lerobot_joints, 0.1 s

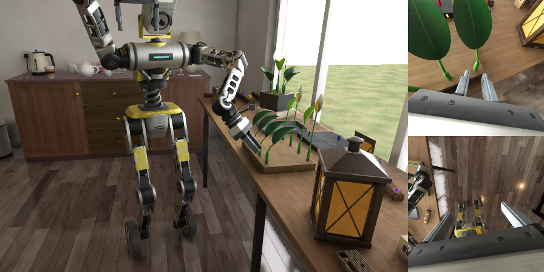R joints 154 21 -133 68 -34 105 -149, 428 -183 1313, 0 0 -100, 0 -100 0, 110. L joints 90 11 -123 64 57 -68 110, 642 183 890, 54 45 -71, 64 -77 -1, 26. Torso joints 430. Base. Camera 1439 -457 1315, -83 43 -35, 46 89 1
{"right_j1.pos": 153.9, "right_j2.pos": 20.8, "right_j3.pos": -133.2, "right_j4.pos": 67.7, "right_j5.pos": -33.9, "right_j6.pos": 104.7, "right_j7.pos": -149.1, "right_grip.pos": 100, "left_j1.pos": 90.3, "left_j2.pos": 11.4, "left_j3.pos": -123.4, "left_j4.pos": 63.8, "left_j5.pos": 57.1, "left_j6.pos": -68.3, "left_j7.pos": 109.9, "left_grip.pos": 24, "t1.pos": 430.1, "forward.pos": 0.0, "left.pos": 0.0, "turn_left.pos": 0.0}

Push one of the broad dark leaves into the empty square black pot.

{"right_j1.pos": 153.8, "right_j2.pos": 20.8, "right_j3.pos": -133.2, "right_j4.pos": 67.6, "right_j5.pos": -33.9, "right_j6.pos": 104.7, "right_j7.pos": -149.1, "right_grip.pos": 100, "left_j1.pos": 89.1, "left_j2.pos": 10.9, "left_j3.pos": -123.5, "left_j4.pos": 61.4, "left_j5.pos": 56.5, "left_j6.pos": -67.3, "left_j7.pos": 109.9, "left_grip.pos": 24, "t1.pos": 430.1, "forward.pos": 0.0, "left.pos": 0.0, "turn_left.pos": 0.0}
